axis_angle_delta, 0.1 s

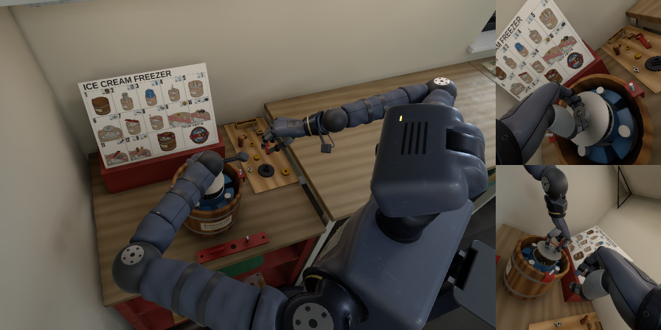R 450 -200 303, 35 24 -90, 74 52 43, 6, tips 15 32 125, 15 62 126, 6 44 74, -10 40 66, -22 39 59. L 559 -27 218, -1 0 -100, -87 50 1, 22, tips 15 -27 124, 23 -65 125, 5 -64 125, -10 -43 56, -22 -41 51. Base. Camera 105 395 1063, 36 -51 -78, -77 -64 6

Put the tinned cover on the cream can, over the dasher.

right position: 0.0 0.0 0.0; gripper: 0.6; thumb: 0.0 0.0 0.0; index: 0.0 0.0 0.0; middle: 0.0 0.0 0.0; ring: 0.0 0.0 0.0; little: 0.0 0.0 0.0
left position: 0.1 -0.1 -2.0; rotation: -0.47 -0.87 0.11 0.1; gripper: 0.7; thumb: 0.1 -2.7 -1.0; index: -0.2 1.5 -0.5; middle: 0.0 1.4 -0.6; ring: 0.0 0.0 0.0; little: 0.1 0.1 0.1
